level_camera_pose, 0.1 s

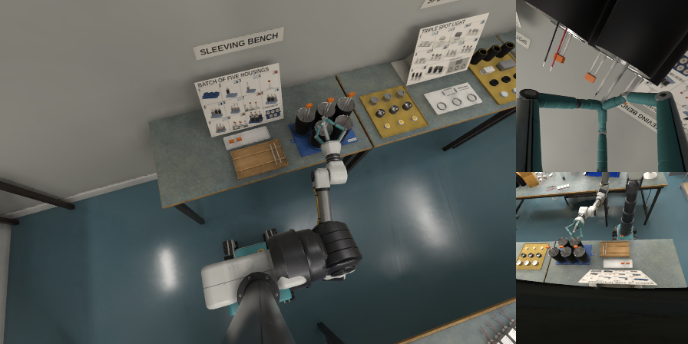R 304 927 639, -8 -4 100, -100 0 -8, 0, tips 0 -7 166, 5 4 167, -5 4 168. Base. Camera 1158, 0 93 36, 100 0 0
R576732410492496600400500492000t500500500i500500500m500500500 B500500500

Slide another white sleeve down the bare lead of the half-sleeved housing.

R576733410492496600400500492007t500495501i505502500m495502499
